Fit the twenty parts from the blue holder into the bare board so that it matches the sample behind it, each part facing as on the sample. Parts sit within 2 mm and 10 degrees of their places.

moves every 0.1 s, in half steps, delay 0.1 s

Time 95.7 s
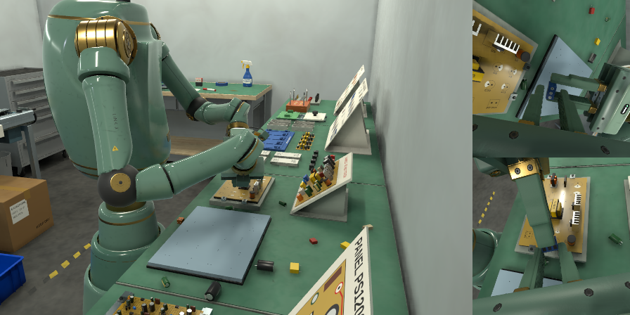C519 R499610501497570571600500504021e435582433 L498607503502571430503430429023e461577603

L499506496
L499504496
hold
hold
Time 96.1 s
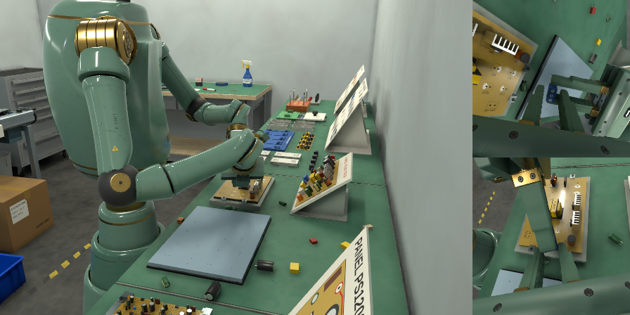C519 R499610501497570571600500504021e435582433 L498608502502571430503430429023e461577603

hold
hold
L498500500500500502484
hold
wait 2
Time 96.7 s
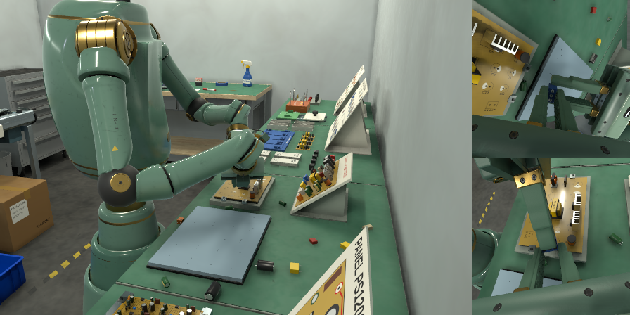C519 R499610501497570571600500504021e435582433 L498608502501571430504430429011e461577603

hold
L500500500500500500504
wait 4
R498498500500500500520
hold
hold
R500500498
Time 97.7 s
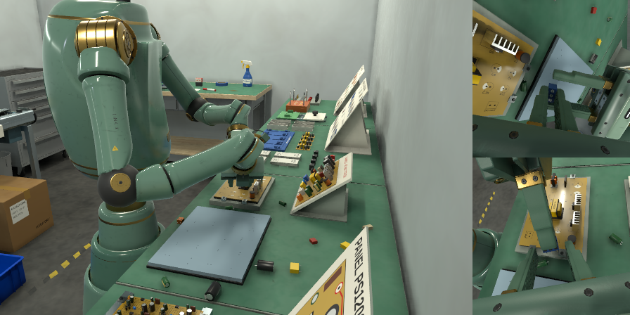C519 R499610501497570571600500504041e435582433 L498608502501571430504430429011e461577603

R499498496 L498496500
R501496494 L499494504
R506494480497494495500 L499496515505506493500
R514494460491488488500 L500496527511518483500
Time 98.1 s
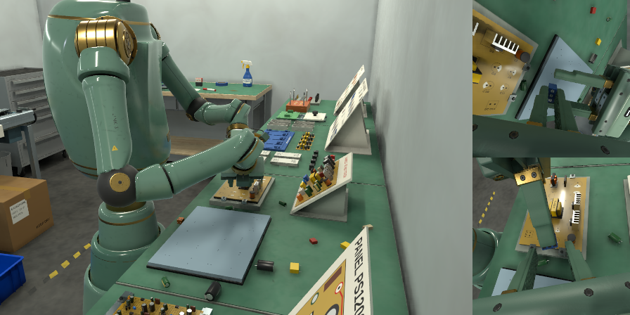C519 R500610499497571571600498506041e435581432 L498607503502572431501431428011e461577604

R523502436483478479500 L499500543518534472500
R534512413473466471500e527476472 L497504560527550462500
R543518397468456466500e533476474 L497510570534562456500
R549520387466450464500e534474476 L498512576537572455500
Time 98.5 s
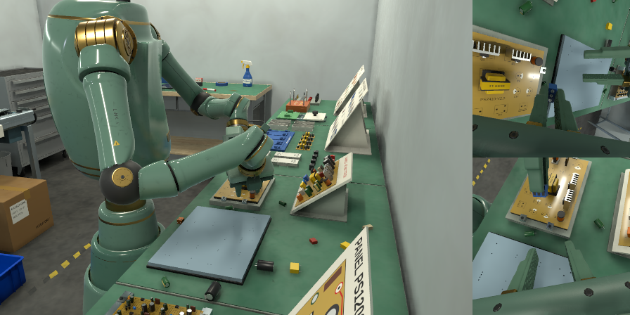C519 R506612483498582557594482529041e440577426 L498608515501582443461448424011e466571611

R551520385466446466500e535474480 L496512579538578459500
R551518383465444471500e536476486 L497510580539580463500
R549520383464442475500e535480490 L497510580538582467500
R549520383462440477500e534482495 L497510580537584474500
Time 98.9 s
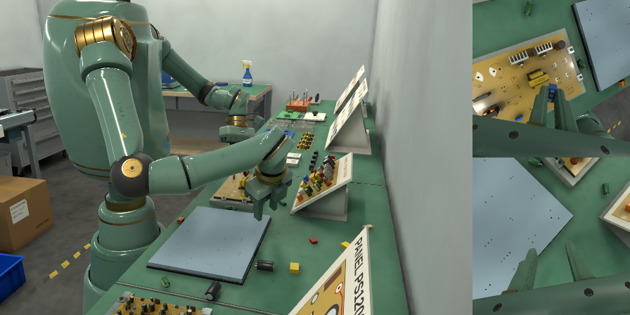C519 R517616458498594535569476568041e448572423 L497610531500594466414483452011e472563617

R549518385463440481500e535484499 L496508579537584480500e518470517
R549516385464440485500 L497508580537586484500
R545516394467446489500 L497510572535580490500
R536514412472456492500 L498516560530564496500
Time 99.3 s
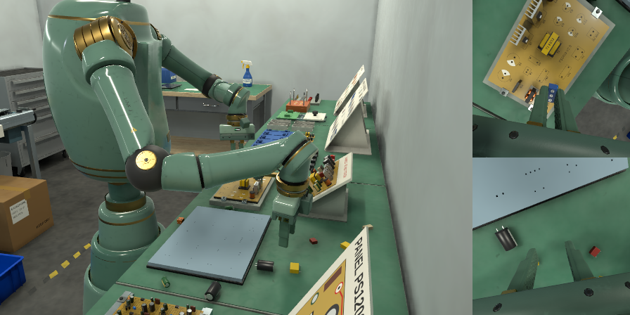C519 R527620435499599511532490594041e455568423 L497612547499600491400500508011e475557621

R524516442478470494500 L498524539520544498500
R514522468487484497500 L498536521510524500500
R506526491 L498536509504510499500
R502522498498498498500 L498526502
